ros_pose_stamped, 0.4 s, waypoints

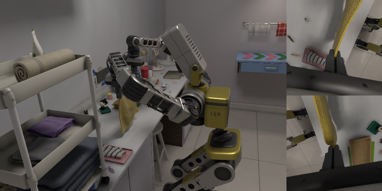R 416 -64 1050, 3 0 -100, 100 -1 3, 2. L 413 156 1015, 9 -16 -98, -99 -11 -7, 3. Base. Camera -159 1219 1492, 35 -86 -37, -93 -36 -6
right_pose: {position: {x: 0.4164, y: -0.0639, z: 1.0500}, orientation: {x: 0.712, y: 0.702, z: 0.011, w: 0.013}}
right_gripper: {position: 0.0024}
left_pose: {position: {x: 0.4133, y: 0.1559, z: 1.0145}, orientation: {x: 0.739, y: -0.667, z: 0.086, w: 0.028}}
left_gripper: {position: 0.0028}
base: {forward: 0.0000, left: 0.0000, turn_left: 0.000}

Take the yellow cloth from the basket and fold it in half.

right_pose: {position: {x: 0.4072, y: -0.0535, z: 1.0395}, orientation: {x: 0.712, y: 0.702, z: 0.000, w: 0.002}}
right_gripper: {position: 0.0000}
left_pose: {position: {x: 0.4092, y: 0.1666, z: 1.0338}, orientation: {x: 0.708, y: -0.706, z: 0.018, w: 0.004}}
left_gripper: {position: 0.0003}
